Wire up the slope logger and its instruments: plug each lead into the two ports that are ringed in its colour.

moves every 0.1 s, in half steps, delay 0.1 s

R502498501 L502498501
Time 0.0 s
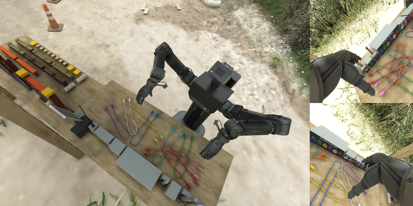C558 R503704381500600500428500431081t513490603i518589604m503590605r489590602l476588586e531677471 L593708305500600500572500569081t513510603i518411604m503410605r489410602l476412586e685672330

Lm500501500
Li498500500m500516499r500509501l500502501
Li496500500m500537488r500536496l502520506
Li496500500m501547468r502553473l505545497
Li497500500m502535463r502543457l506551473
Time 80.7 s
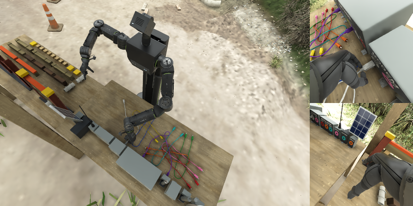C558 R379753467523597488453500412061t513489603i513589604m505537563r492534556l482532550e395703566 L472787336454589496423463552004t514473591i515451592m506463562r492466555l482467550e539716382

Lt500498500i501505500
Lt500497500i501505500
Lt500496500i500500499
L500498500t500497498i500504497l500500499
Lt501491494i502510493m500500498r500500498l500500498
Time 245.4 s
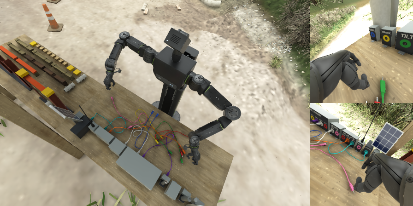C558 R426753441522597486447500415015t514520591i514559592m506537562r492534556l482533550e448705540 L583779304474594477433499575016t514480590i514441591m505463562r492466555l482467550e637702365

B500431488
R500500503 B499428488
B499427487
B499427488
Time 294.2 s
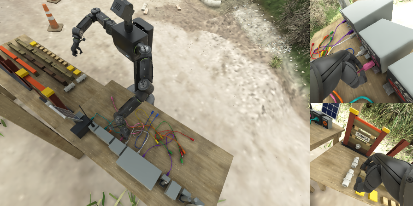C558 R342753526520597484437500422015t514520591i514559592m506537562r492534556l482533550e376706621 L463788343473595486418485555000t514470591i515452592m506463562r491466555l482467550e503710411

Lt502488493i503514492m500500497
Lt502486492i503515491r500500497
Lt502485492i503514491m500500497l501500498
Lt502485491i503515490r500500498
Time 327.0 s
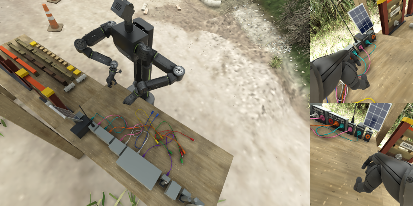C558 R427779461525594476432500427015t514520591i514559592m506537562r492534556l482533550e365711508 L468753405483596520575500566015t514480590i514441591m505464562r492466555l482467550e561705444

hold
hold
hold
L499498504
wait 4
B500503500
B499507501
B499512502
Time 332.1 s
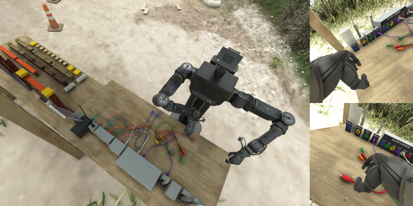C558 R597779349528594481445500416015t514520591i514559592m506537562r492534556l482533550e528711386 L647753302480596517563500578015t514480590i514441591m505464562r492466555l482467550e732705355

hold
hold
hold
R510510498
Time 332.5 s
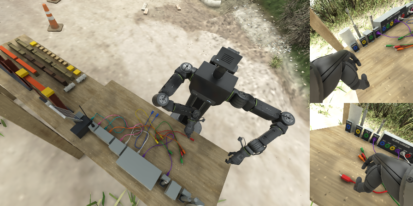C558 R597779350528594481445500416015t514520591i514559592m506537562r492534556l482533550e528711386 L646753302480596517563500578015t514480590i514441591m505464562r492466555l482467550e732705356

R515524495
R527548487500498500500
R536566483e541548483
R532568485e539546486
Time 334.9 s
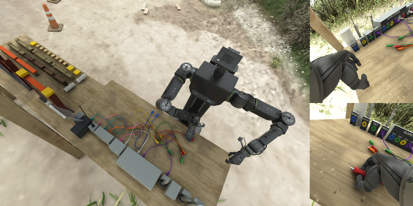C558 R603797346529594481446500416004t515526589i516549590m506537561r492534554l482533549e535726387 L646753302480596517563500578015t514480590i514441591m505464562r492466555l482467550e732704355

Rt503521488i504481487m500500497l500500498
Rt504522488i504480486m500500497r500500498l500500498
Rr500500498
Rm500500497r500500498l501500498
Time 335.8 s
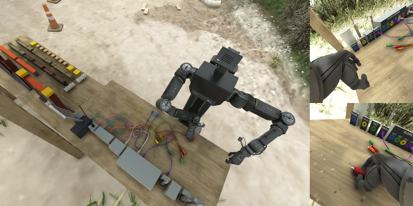C558 R603797346529594481446500416003t515528589i515549591m506537554r492534549l482534544e535726387 L646753302480596517563500578015t514480590i514441591m505464562r492466555l482467550e732704355

hold
R500494503
R500486503
R500474503
R499460502t503521487r499501499l500500499
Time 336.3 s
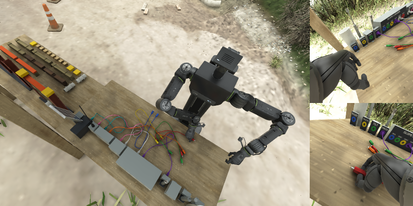C558 R603796346529594481446500416003t515528590i515549591m506538553r492535548l482535543e534726386 L646753302480596517563500578015t514480590i514441591m505464562r492466555l482467550e732704355

R499450502e490470494
R499442502e491460489
R500442503e493454486
R500448503e497450485
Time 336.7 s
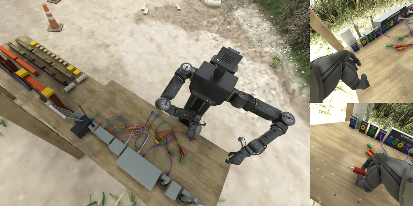C558 R603788346529594481446500416003t515528590i515549591m506538553r491536547l482535543e533720385 L646753302480596517563500578015t514480590i514441591m505464562r492466555l482467550e732705355

R500462503e501460487
Re504472490
hold
hold
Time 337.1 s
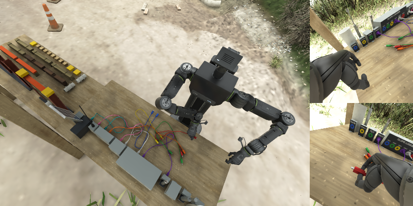C558 R603782346529594481446500416003t515528590i515549591m506538553r491536547l482535543e533715384 L646753302480596517563500578015t514480590i514441591m505464562r492466555l482467550e732705355

hold
hold
R500498503
hold
hold
R499498504
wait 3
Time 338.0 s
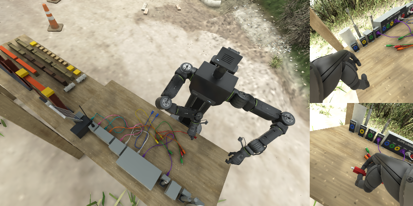C558 R603782347529594481446500416003t515528590i515549591m506538553r491536547l482535543e533715383 L646753302480596517563500578015t514480590i514441591m505464562r492466555l482467550e732705355

R490476499505496494500
R481450497512492489500
R467414495520488480500e432424539
R458388493526484473500e422402554
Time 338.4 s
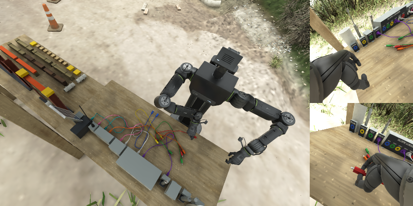C558 R601776346534593487448507415003t515528590i515549591m506538553r491536547l482535543e528710386 L646753302480596517563500578015t514480590i514441591m505464562r492466555l482467550e732705355

R453370493528484468500e421392567 Le498500499
R456360493525486466500e429394573
R458356493517492465500e435410578
R460354494509496463500e446428580
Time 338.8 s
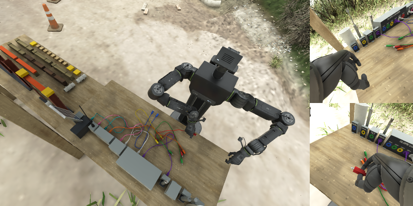C558 R594756345549587503457527414003t515528590i515549591m506538553r491536547l482535543e516694396 L646753302480596517563500578015t514480590i514441591m505464562r492466555l482467550e732705356

R461354496500502463500e449444583
R463356497493506462500e455456583
R463358497489510461500
R463358497484512460500
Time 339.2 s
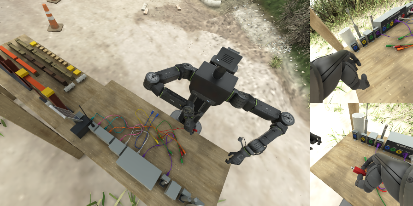C558 R590736344564577501461533414003t515528590i515549591m506538553r491536547l482535543e510687406 L646753302480596517563500578015t514480590i514441591m505464562r492466555l482467550e732705356

R463360497482514460500
R466360497482516460500
R466360497482514463500e480484562
R466360497480514465500e486482556
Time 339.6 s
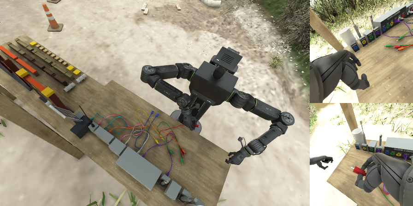C558 R584711342580559488462534414003t515528590i515549591m506538553r491536547l482535543e504683421 L646753302480596517563500578015t514480590i514441591m505464562r492466555l482467550e732705356

R467360498478512470500e489480549
R469360499476510476500e493480542
R472358499471506485500e498476533
R474358499467504495500
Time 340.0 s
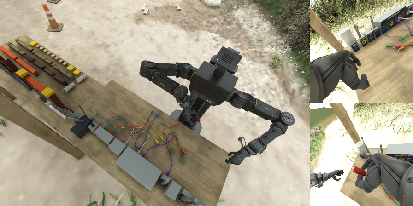C558 R579688341586545477462529412003t515528590i515549591m506538553r491536547l482535543e502680428 L646753302480596517563500578015t514480590i514441591m505464562r492466555l482467550e732705356

R476354497465502504500
R477354499465502510500
R480354501468500509500
R483354501471500509500e517454496
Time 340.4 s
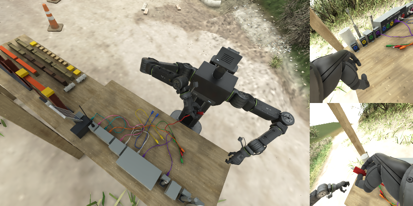C558 R575665340585543468460511409003t515528590i515549591m506538553r491536547l482535543e503674429 L646753302480596517563500578015t514480590i514441591m505464562r492466555l482467550e732705356

R486354501479500506500e522448490
R486352501486500504500
R489354501490502499500
R492354503491500495500
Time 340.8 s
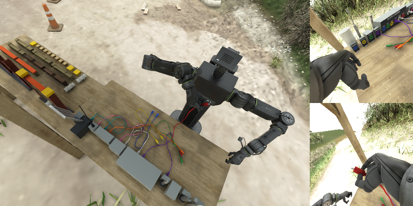C558 R573642339583542464460501408003t515528590i515549591m506538553r491536547l482535543e507666427 L646753302480596517563500578015t514480590i514441591m505464562r492466555l482467550e732705356

R495354503492500488500
R495354503490500481500e539450473
R495356503488500474500e538454477
R493360505485502468500
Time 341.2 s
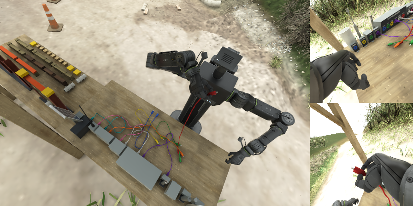C558 R572619339587534463460501408003t515528590i515549591m506538553r491536547l482535543e514658423 L646753302480596517563500578015t514480590i514441591m505464562r492466555l482467550e732705356

R493372505483502467500
R495386503485502468500
R495408503487500473500
R497426503488500477500
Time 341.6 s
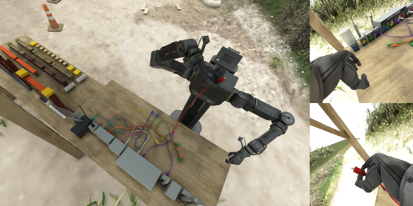C558 R571600339590516461460501408003t515528590i515549591m506538553r491536547l482535543e519653419 L646753302480596517563500578015t514480590i514441591m505464562r492466555l482467550e732705356

R497454503
hold
hold
R499496504
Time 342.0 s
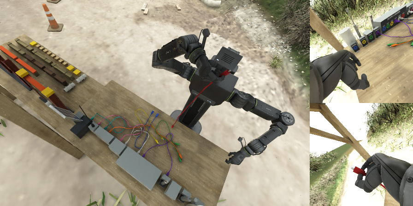C558 R571594339591509460460500408003t515528590i515549591m506538553r491536547l482535543e520652418 L646753302480596517563500578015t514480590i514441591m505464562r492466555l482467550e732705356

hold
hold
hold
hold
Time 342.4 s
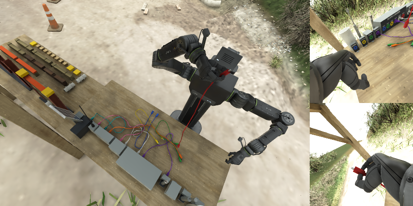C558 R571594339591509460460500408003t515528590i515549591m506538553r491536547l482535543e520651418 L646753302480596517563500578015t514480590i514441591m505464562r492466555l482467550e732705356

hold
hold
hold
hold
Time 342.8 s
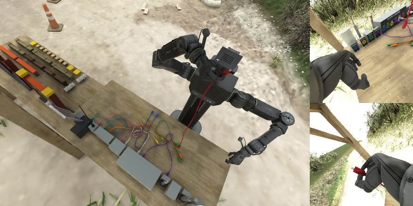C558 R571594339591509460460500408003t515528590i515549591m506538553r491536547l482535543e520651418 L646753302480596517563500578015t514480590i514441591m505464562r492466555l482467550e732705356

hold
hold
B501500500
B509500500
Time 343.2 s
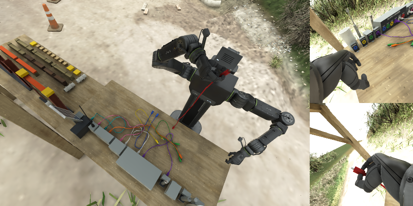C558 R571594339591509460460500408003t515528590i515549591m506538553r491536547l482535543e520651418 L646753302480596517563500578015t514480590i514441591m505464562r492466555l482467550e732705356

B521501500
B530501499
B529501499
B518500499
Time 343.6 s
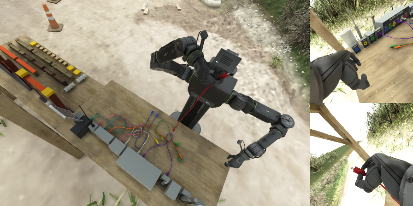C558 R565594330591509460460500409003t515528590i515549591m506538553r491536547l482535543e515652410 L641753293480596517563500578015t514480590i514441591m505464562r492466555l482467550e726705347

hold
hold
hold
hold
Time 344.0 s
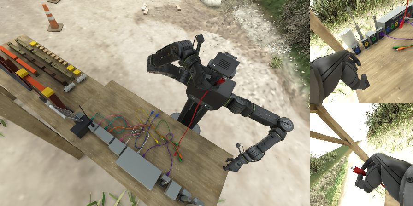C558 R566593331591509460460499408003t515528590i515549591m506538553r491536547l482535543e514651409 L641752294479596516563500578015t514480590i514441591m505464562r492466555l482467550e726705347

hold
R488506487
hold
hold
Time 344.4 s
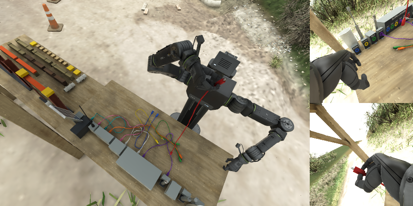C558 R564594328591509460460501408003t515528590i515549591m506538553r491536547l482535543e514652409 L639753292480596517563499578015t514480590i514441591m505464562r492466555l482467550e725705345

Rt504521487r500501500
hold
hold
hold
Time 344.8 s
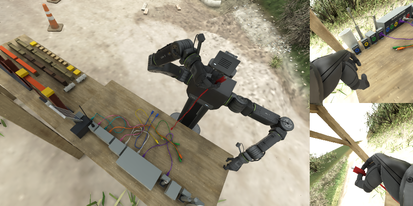C558 R565594329591509460460500409003t515528590i515549591m506538553r491536547l482535543e514652409 L640753293480596517563500578015t514480590i514441591m505464562r492466555l482467550e725705346

hold
hold
hold
hold
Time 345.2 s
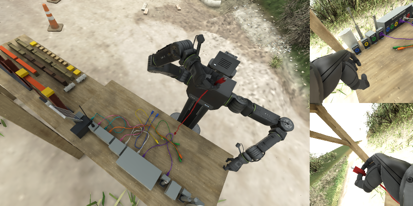C558 R565594329591509460460500408003t515528590i515549591m506538553r491536547l482535543e514652409 L640753292480596517563500578015t514480590i514441591m505464562r492466555l482467550e725705346

hold
hold
hold
hold
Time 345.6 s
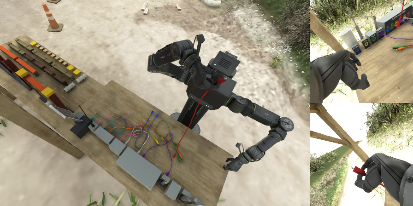C558 R564594329591509460460500408003t515528590i515549591m506538553r491536547l482535543e514652409 L640753292480596517563500578015t514480590i514441591m505464562r492466555l482467550e725705346

hold
R518506492
R541512474
R572524451
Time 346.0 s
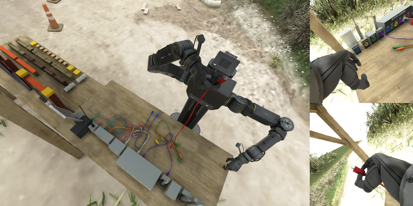C558 R566595328591509460460500408003t515528590i515549591m506538553r491536547l482535543e515651408 L640753293480596517563500578015t514480590i514441591m505464562r492466555l482467550e725705346

R596530435
R610536426e546486450
R614540424e553484448
R607552423498502499500e550490451
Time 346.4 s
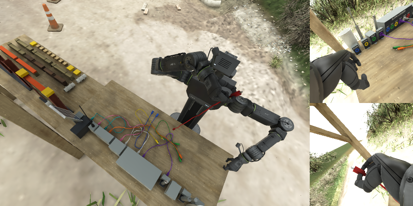C558 R582600316591509460460500408003t515528590i515549591m506538553r491536547l482535543e521649400 L640753292480596517563500578015t514480590i514441591m505464562r492466555l482467550e725705346

R590566430e538500456
R546590450498506499500e503514479
R498608475500508500500e467526508
R452616501500516500500
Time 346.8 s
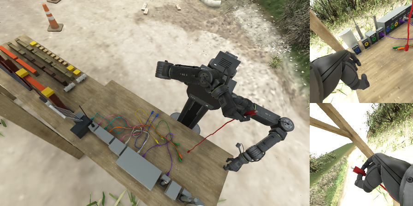C558 R593612306590508458458500409003t515528590i515549591m506538553r491536547l482535543e524651396 L640753292480596517563500578015t514480590i514441591m505464562r492466555l482467550e725705346

R422616520500522500500
R410612530500530500500
R407610534502534501500
R409610532502536501500
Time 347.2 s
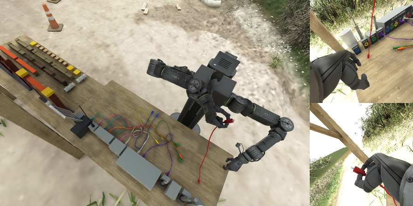C558 R580631309583508445445500416003t515528590i515549591m506538553r491536547l482535543e512656406 L640753293480596517563500578015t514480590i514441591m505464562r492466555l482467550e725705346

R407608531502532501500
R406608532502526501500e441564552
R406610532502520501500e445568558
R407612534503514503500e450568560
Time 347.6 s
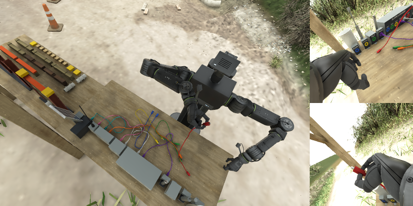C558 R565648312573509433433500426003t515528590i515549591m506538553r491536547l482535543e502666415 L640753292480596517563500578015t514480590i514441591m505464562r492466555l482467550e725705346

R412614532507508504500
R416616530515506507500
R421618530522508508500
R424620529528510511500e481532558
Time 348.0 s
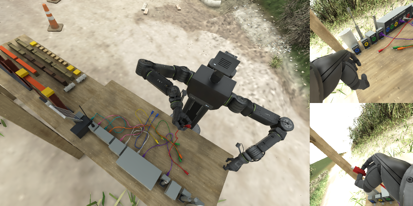C558 R551666317570515430429502430003t516528590i515549591m506538553r491536547l482535543e496676424 L640753292480596517563500578015t514480590i514441591m505464562r492466555l482467550e725705346

R430620529532512512500e487520555
R431622530535514509500
R433622529537518503500
R433624529536522495500
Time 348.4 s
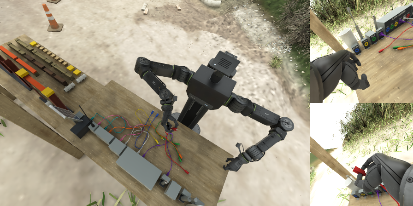C558 R539686321564530429424510436003t516528590i515549591m506538553r491536547l482535543e494680432 L640753292480596517563500578015t514480590i514441591m505464562r492466555l482467550e725705346

R433626529535526490500e493530526
R433626529535530488500e493528523
R433626529532532488500e495530515
R434624530533534492500e495528509
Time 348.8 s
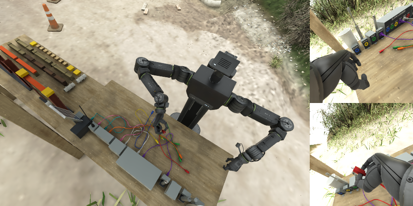C558 R528707324555540427416526451003t516528590i515549591m506538553r491536547l482535543e493685436 L640753292480596517563500578015t514480590i514441591m505464562r492466555l482467550e725705346

R435622529535536496500e496524499
R435618529538536502500e498518487
R438614526539534504500e498516477
R441612525540532506500e499512470
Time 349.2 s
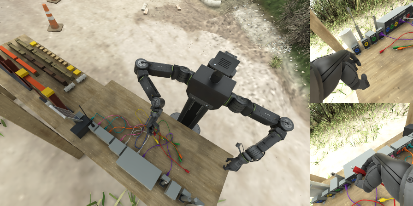C558 R517726328541554427410534474003t516528590i515549591m506538553r491536547l482535543e492689436 L640753292480596517563500578015t514480590i514441591m505464562r492466555l482467550e725705346

R441610525543530505500
R444608525544530504500
R441608525543530503500
R442608524543532500500e502518452
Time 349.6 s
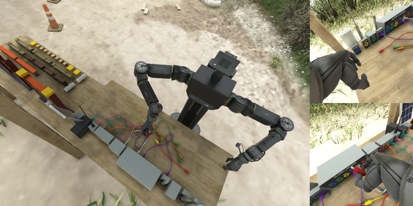C558 R507744332529571435406535497003t516528590i515549591m506538553r491536547l482535543e492691431 L640753292480596517563500578015t514480590i514441591m505464562r492466555l482467550e725705346

R442612521539534497500e505518446
R444616515536536495500
R448622508533538492500
R456626493528542490500
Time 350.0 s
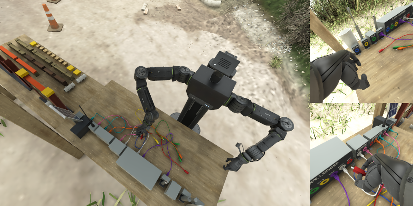C558 R498763335520582447409536522003t516528590i515549591m506538553r491536547l482535543e493695422 L640753292480596517563500578015t514480590i514441591m505464562r492466555l482467550e725705346

R463626481522544490500e524554412
R470612471516542490500
R475590468509536492500
R479564469505528494500
